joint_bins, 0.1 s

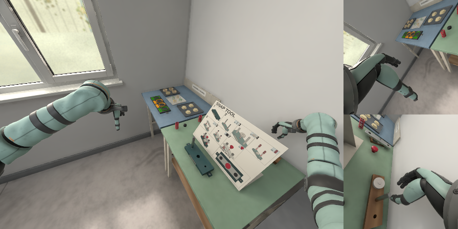R joints 29 52 34 54 67 -88 -3, 471 -680 969, 1 0 -100, 97 -22 1, 30, tips 13 18 104, 17 61 106, 3 61 105. L joints 70 51 -46 105 88 -110 95, 541 152 1114, 0 0 -100, -100 0 0, 81, tips 13 10 103, 18 -89 104, 3 -90 105. Torso joints 311. Base. Camera 113 -15 1455, 78 -12 -61, -15 -99 1

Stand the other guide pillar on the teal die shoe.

128 127 128 124 126 133 125 95 128 128 128 128 128 128 128 128 128 128 128 128 128 128 128 128 255 128 128 128 128 128 128 128 128 128 128 128 128 128
